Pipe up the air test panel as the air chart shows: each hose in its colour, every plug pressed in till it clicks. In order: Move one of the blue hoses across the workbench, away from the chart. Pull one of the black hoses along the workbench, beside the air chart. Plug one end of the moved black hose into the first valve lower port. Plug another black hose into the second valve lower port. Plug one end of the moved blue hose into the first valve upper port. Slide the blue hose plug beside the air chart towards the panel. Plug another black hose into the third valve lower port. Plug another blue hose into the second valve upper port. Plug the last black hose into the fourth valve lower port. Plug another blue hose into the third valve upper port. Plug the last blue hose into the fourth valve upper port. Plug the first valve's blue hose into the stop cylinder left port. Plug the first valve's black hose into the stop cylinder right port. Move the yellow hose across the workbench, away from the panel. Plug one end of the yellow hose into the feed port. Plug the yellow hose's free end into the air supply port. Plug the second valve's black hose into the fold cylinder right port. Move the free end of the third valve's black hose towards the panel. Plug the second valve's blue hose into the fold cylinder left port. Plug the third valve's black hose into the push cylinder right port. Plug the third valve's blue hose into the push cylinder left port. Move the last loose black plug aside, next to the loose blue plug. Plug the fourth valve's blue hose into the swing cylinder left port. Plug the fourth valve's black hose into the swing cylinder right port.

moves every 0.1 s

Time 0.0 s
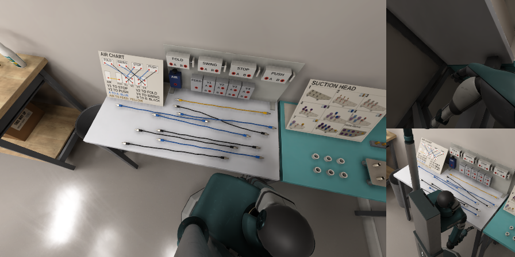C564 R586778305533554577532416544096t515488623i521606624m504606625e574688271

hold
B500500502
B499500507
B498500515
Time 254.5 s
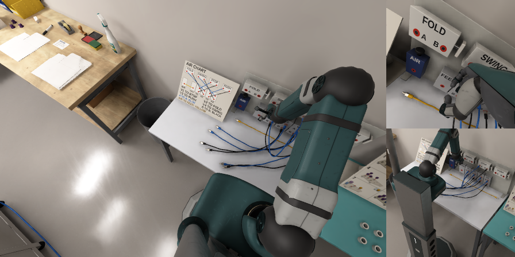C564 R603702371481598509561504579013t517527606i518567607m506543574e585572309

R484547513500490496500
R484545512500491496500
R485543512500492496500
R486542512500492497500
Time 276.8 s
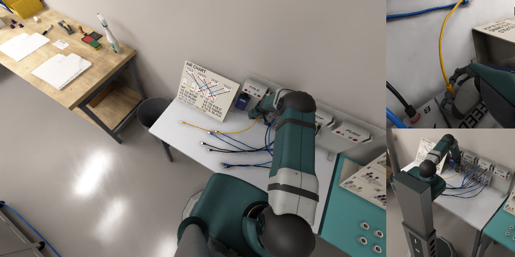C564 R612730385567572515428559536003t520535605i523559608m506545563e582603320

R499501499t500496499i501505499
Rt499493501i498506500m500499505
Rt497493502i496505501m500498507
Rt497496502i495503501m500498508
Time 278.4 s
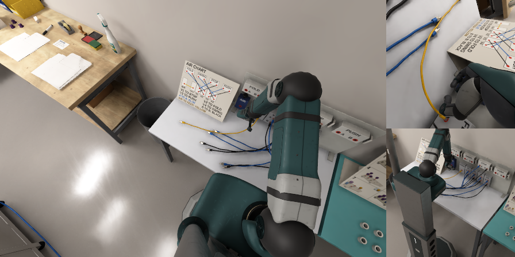C564 R586719373557582506437539567013t518527606i517567608m506543574e572583318

R457504498510525516500
R456506497510525517500
R457507498510524518500
R459508498509522518500
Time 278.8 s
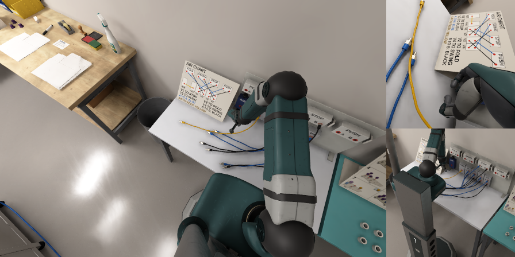C564 R568722372536593502458515590013t518527606i517567608m506543574e564583319

R460508497508521519500
R459507497508521521500
R458507497508521522500
R457507497507521523500
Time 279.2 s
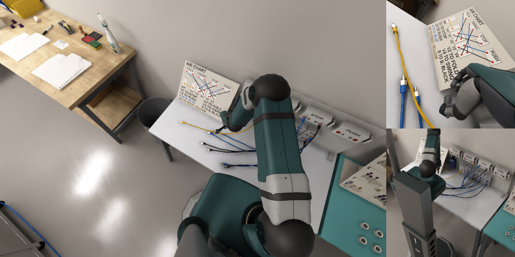C564 R550725371508600506486495599013t518527606i517567608m506543574e556587320

R457508496506520525500
R458507497506519525500
R460507497505517524500
R459508497504516525500
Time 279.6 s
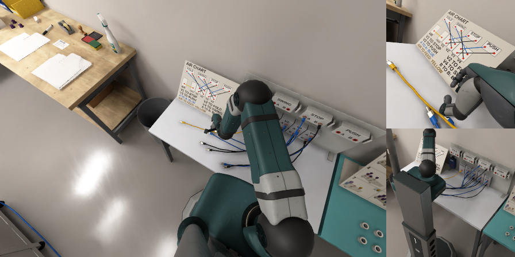C564 R532728371475596515516488598013t518527606i517567608m506543574e547594321

R457509497503514525500
R455512497502512524500
R455514497502509522500
R458515497501506518500
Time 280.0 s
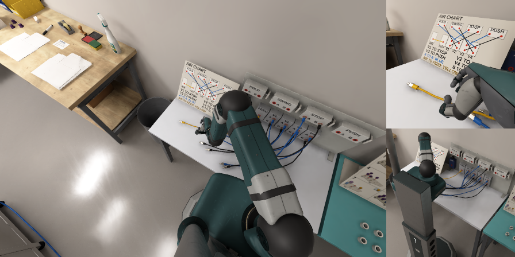C564 R513733370448582524534494594013t518527606i517567608m506543574e536604321

R462514497500504515500
R471510498500502511500
R481507498500501507500
R491504499500501504500
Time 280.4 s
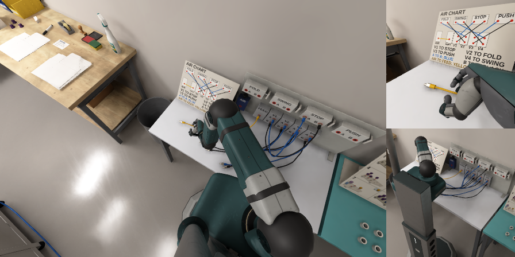C564 R501737369438574525538500593013t518527606i517567608m506543574e529612319

hold
hold
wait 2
R495502505500499500500t500502500
R489505512i500497499m500500499
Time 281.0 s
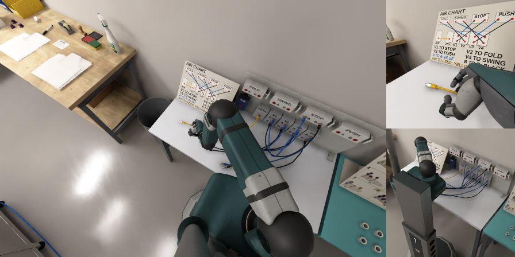C564 R500737370437574525538500593013t518527606i517567608m506543574e528613319

R482509519500498500500t500503500i500497500m500501500
R478511524500498500500t500502499i500497499m500500499
R478512526500498500500t500501500i500499500m500500501
R480512525500498499500t500501500i500498500m500500499
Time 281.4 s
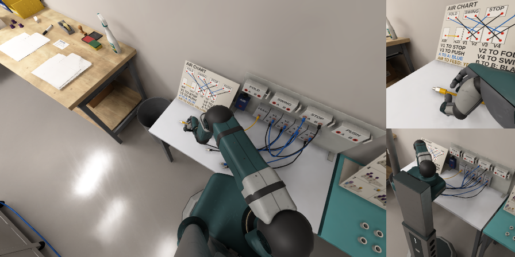C564 R492741379437574523535500594009t518530606i518564607m506543574e526620317

R486514517t500499501i500500501m500500501
R493515509500499500500t500500501
R499514503i500501500
R501510501
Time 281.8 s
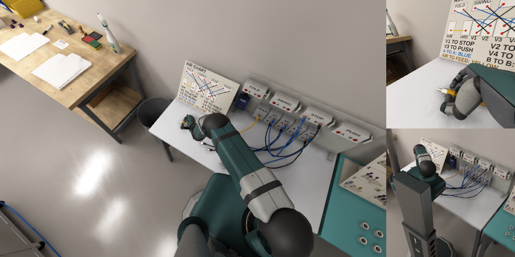C564 R487747384437574522533500594009t518530607i518564608m506543574e525628316

hold
hold
Rt500505499i501495500
hold
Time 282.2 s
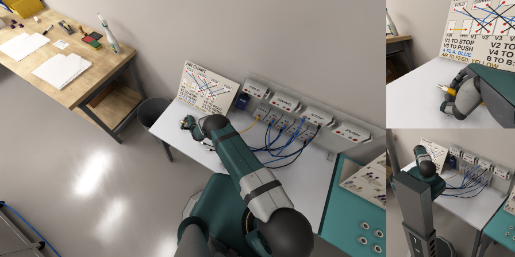C564 R487748385437574522533500594008t518531607i518563608m507543573e526629316

Rt499500500i500495500
Ri499500500
R500502499t500505497i501495497m500500499
Rt501512494i502490494m500500497
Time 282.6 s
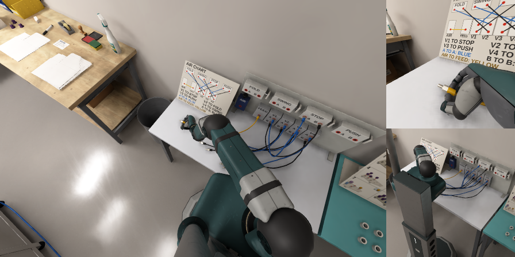C564 R487748385437574522533500594005t518532606i518560607m507543573e526629316

Rt502515492i503486492m500500497
Rt501514493m500500497
Ri502488494m500500497
R500500499500500501500t501514493m500500497
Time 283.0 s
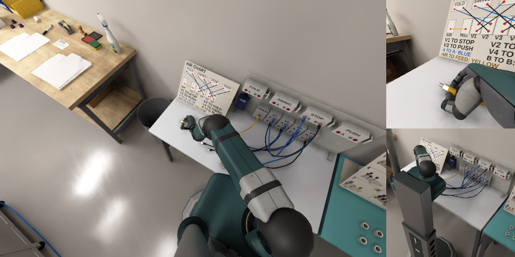C564 R487748385437574522533500594002t518534605i519558606m507544570e526630315

R501501499502502504500m500500497
R501501500503504508500t501514493i502487494m500500497
R501502500504505510500t501513494i502488495m500500497
R500502500504505510500t501515493i501487493m500500497
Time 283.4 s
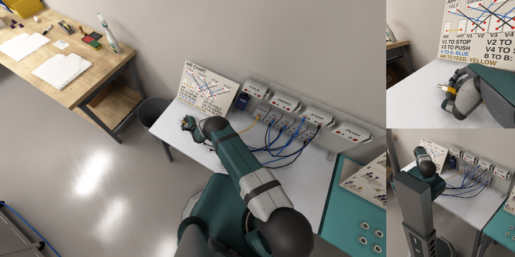C564 R487748385431567528538500593002t518534606i522557607m506545567e526633315

R500502499m500500497
R500500499i503487493m500500497
R501496499500501501500
R503489499
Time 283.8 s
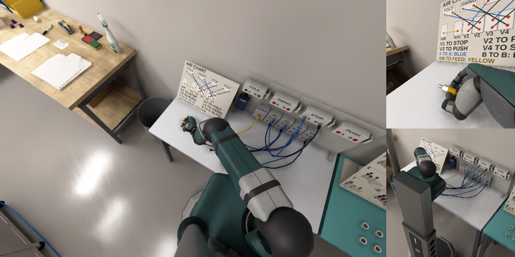C564 R488747385429563531540500592002t517534606i518557607m506545564e526633314

R505478500500501501500t501512494i502490495m500500499
R508470499499502501500t501507497i501494498m500500499
R515467499496505503500t501508496i501493497
R522469499492508505500t502510496i502491496
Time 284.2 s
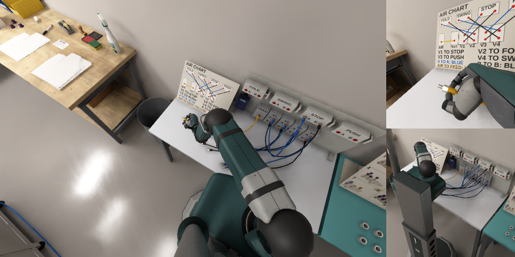C564 R492736384429562532544503590003t517534606i518558608m506545563e527621318

R529475499487512507500t502511494i502490494
R534480499483515509500t502513493i502488493
R538485498482519511500t502514493i502487493
R542488498483522513500t502516492i503486493
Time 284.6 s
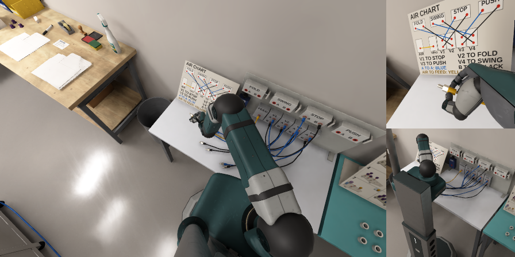C564 R505727384428560535560528575002t517534606i519557607m506545562e533605320

R544493498485524515500
R544497499488526516500i501487492
R544499499489526516500t504515492
R543499498490526516500
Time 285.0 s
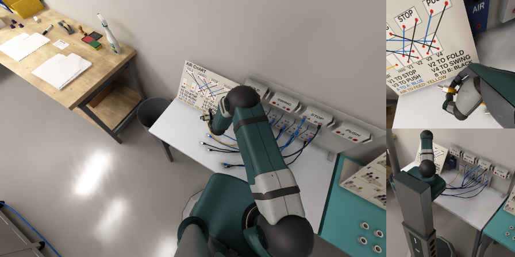C564 R523725384431552550572554543002t516534606i518557607m506545562e542599321

R543498498491527515500
R543498499491527515500
R543499499491527514500
R545498499492527513500
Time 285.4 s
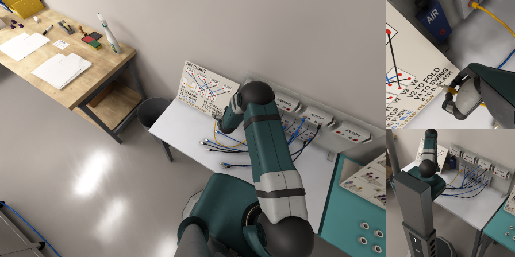C564 R541724384444545569567574507002t517534606i519557607m506545562e551595322

R548498498493527513500
R550498499494527512500
R547500502495524510500
R541502506496519507500
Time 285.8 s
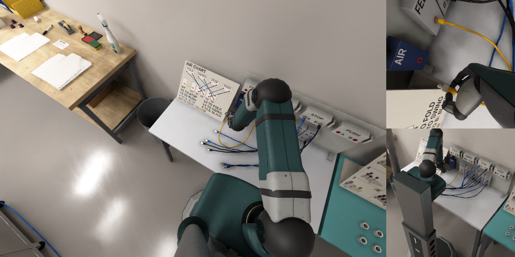C564 R561723384465544583550584477002t517534606i519557607m506545562e561593322

R533507513498513504500
R525510519499508502500
R520512521499505501500
R516512520
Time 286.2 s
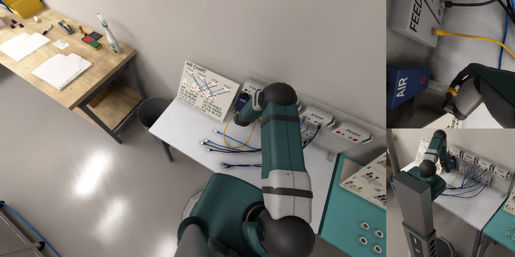C564 R572727391475544586542585468002t517534606i519557607m506545562e566598322

R512510515500501500500t502514492i502489494
R508506510t503515492i503488494
R504502505t503516491i503487493
R502500502500500500500
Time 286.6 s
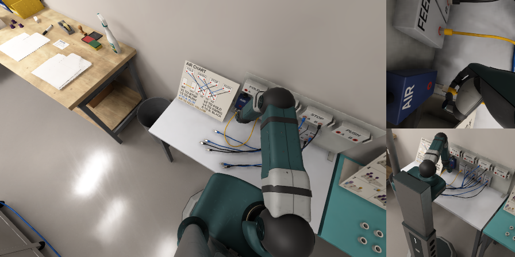C564 R576730396476545586542585468002t517534606i518557607m506545562e568603323

hold
R500500499
hold
hold
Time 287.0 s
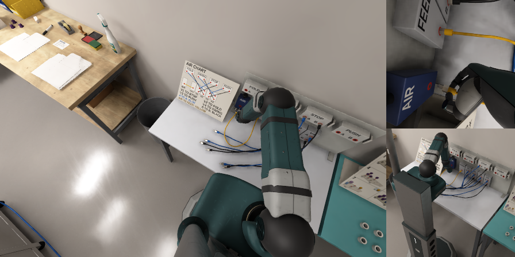C564 R576730396476545586542585468002t517534606i518557607m506545562e568603323

hold
R501500502498498499500
R502500504496496498500
R502500505495495498500
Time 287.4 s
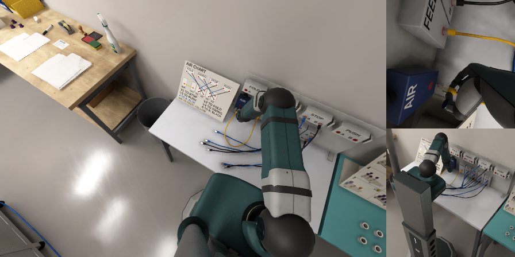C564 R576731397474548584545583466002t517534606i518557607m506545562e568603323

R502501506494495498500
R503501506494494498500
R503500505494494498500
R503500504
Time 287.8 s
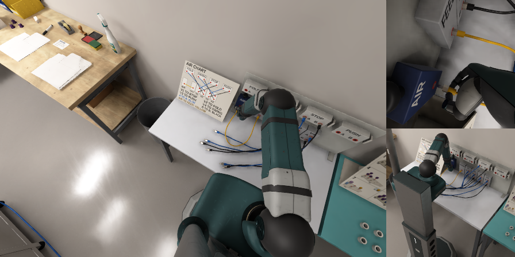C564 R577731399469556577550578463002t517534606i518557607m506545562e569604323

R503500504
R503500504
R503499505500500500500
R503500505
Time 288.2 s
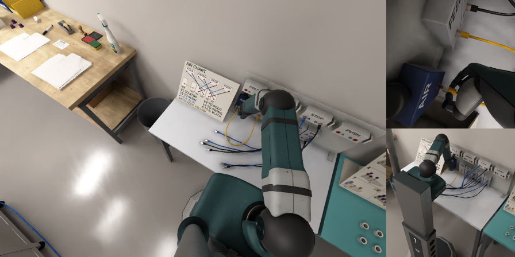C564 R578731401469556577550578463002t517534606i518557607m506545562e570605323

R503500504
R503500504
R503499505
R500500500
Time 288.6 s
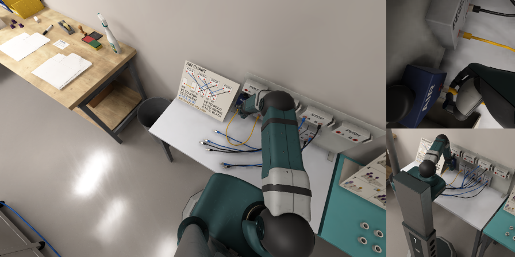C564 R579731402470556577550578463002t516535606i518557607m506545562e570607323

hold
hold
hold
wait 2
R501499501
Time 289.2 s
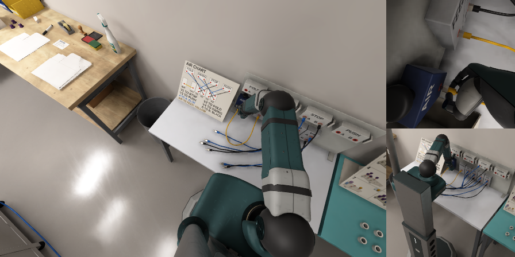C564 R579731402469556577550578463002t517534606i519557607m506545562e570606323

R501498502
R502497504
R503497505
R503498506
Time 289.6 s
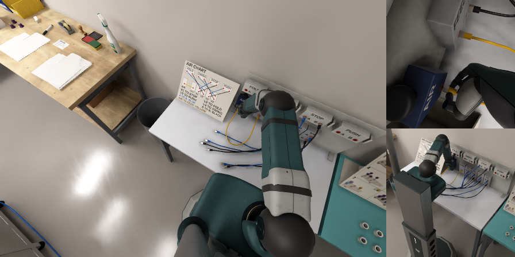C564 R579731402470557577550578462002t516535606i518557607m506545562e570607323

R503498507
R504498508
R504498508501501500500
R503498508
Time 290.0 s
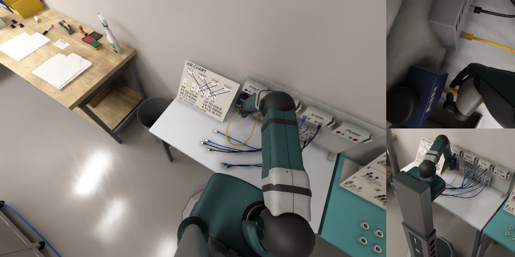C564 R580731403470557577550578462001t515535606i518557607m506545562e571607323

hold
hold
R502497508
R502497508
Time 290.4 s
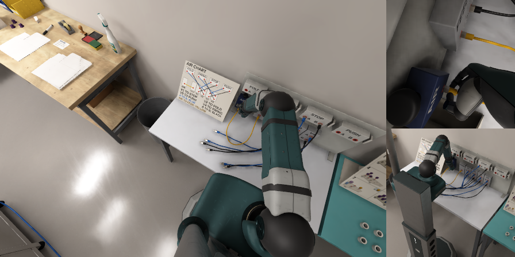C564 R580731404470556577550578462001t515535606i518557607m506545562e571607323

R502497508
R501498508
hold
R502497508
